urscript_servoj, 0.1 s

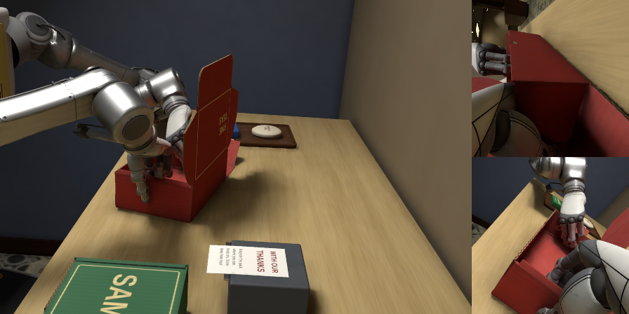R joints 63 55 -50 103 107 -66 -38, 623 -123 48, 0 10 -100, -3 100 10, 17, tips 16 35 134, 25 69 135, 7 68 134, -11 47 63. L joints 43 51 -49 125 40 -51 -26, 648 111 27, 71 2 -70, -2 100 0, 0, tips 17 -41 134, 28 -53 135, 7 -54 134, -11 -46 60. Torso joints 549. Base. Camera 1029 -963 473, -25 90 -35, 96 29 6
servoj([1.1005, 0.9547, -0.8794, 1.7941, 1.8693, -1.1486, -0.6551]) # right
rq_move(213) # right
set_thumb([0.016, 0.035, 0.134]) # right
set_index([0.025, 0.069, 0.135]) # right
set_middle([0.007, 0.068, 0.134]) # right
set_ring([-0.011, 0.047, 0.063]) # right
servoj([0.7472, 0.8984, -0.8554, 2.1786, 0.6920, -0.8961, -0.4469]) # left
rq_move(255) # left
set_thumb([0.017, -0.041, 0.134]) # left
set_index([0.028, -0.053, 0.135]) # left
set_middle([0.007, -0.054, 0.134]) # left
set_ring([-0.011, -0.046, 0.060]) # left
set_torso([0.549])
set_base([0.000, 0.000, 0.0000])

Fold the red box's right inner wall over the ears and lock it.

servoj([1.0948, 0.9525, -0.8758, 1.7875, 1.8771, -1.1456, -0.6581]) # right
rq_move(252) # right
set_thumb([0.019, 0.068, 0.119]) # right
set_index([0.023, 0.055, 0.130]) # right
set_middle([0.006, 0.057, 0.129]) # right
set_ring([-0.011, 0.046, 0.062]) # right
servoj([0.7490, 0.8982, -0.8569, 2.1759, 0.6972, -0.8981, -0.4465]) # left
set_thumb([0.020, -0.082, 0.111]) # left
set_index([0.021, -0.038, 0.127]) # left
set_middle([0.005, -0.035, 0.123]) # left
set_base([0.000, 0.000, 0.0001])
